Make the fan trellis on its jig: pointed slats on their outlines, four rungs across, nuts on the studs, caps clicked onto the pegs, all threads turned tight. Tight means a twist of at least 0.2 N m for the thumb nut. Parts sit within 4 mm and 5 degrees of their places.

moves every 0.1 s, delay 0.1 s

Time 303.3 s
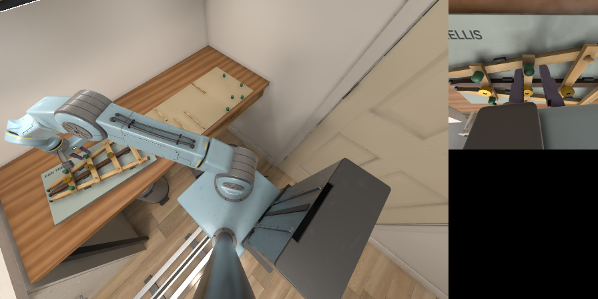C564 R341650315500600500562500579025e417571310

R508499510
R504504506
R501507502
R500510500
R500513500
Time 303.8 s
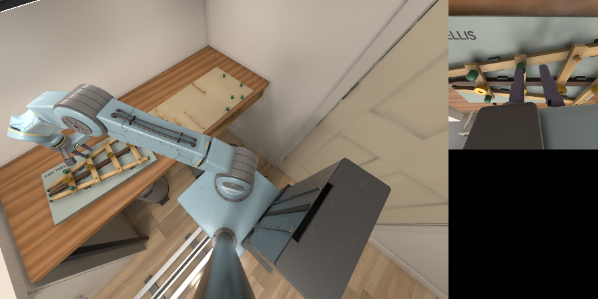C564 R343650318500600500562500579025e419568312

R500517500
R501519501
hold
hold
R501509501
R500500501
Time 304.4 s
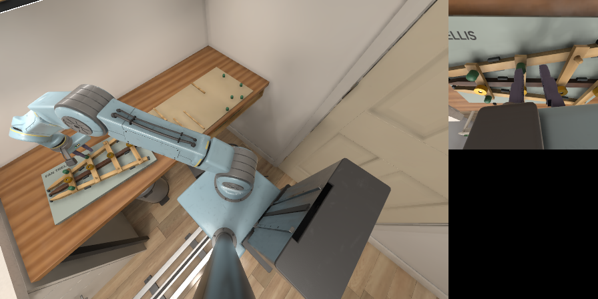C564 R343650318499600499562501579025e418568312

R500494501
R502488501e504492503
R512482505
R523480511
R537487517
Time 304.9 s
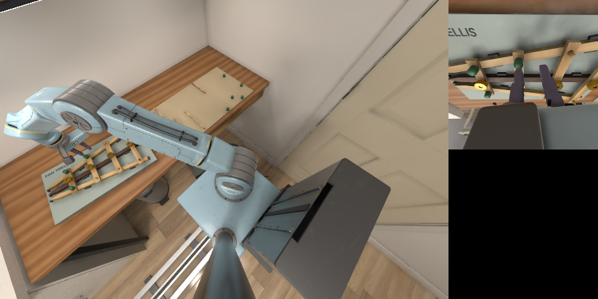C564 R346646319500600500562500579025e422564313

R549496523
R556501526
R558501526
R558502526
R558502527
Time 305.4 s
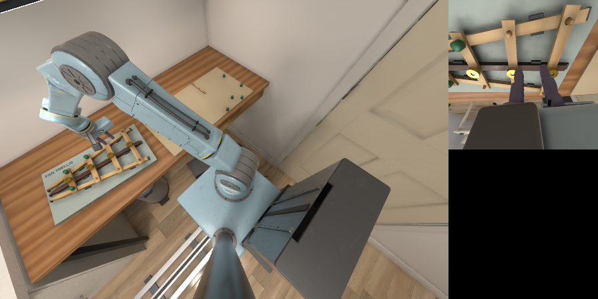C564 R372643331500600500562500579025e438544321

R559502527501500500500
R558502526
R558501526
R559502528
R558502526
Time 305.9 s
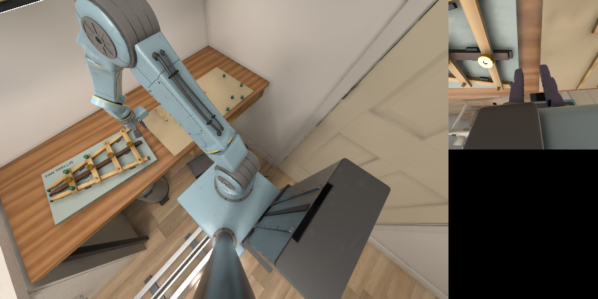C564 R405644346500600501562500579025e457532328

R559502526
R558501527
R559502528
R559502527e537495515
R558501526
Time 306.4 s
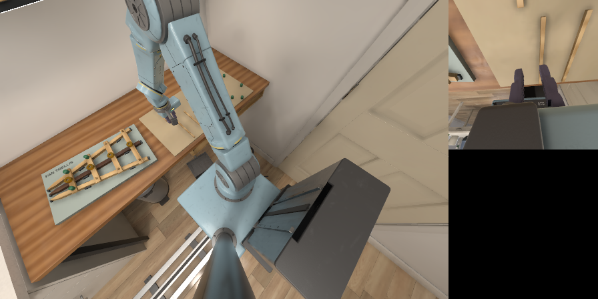C564 R437645361500600501562500579025e475526335

R559502526500499500500
R557502526
R557502527
R560502527
R558501526
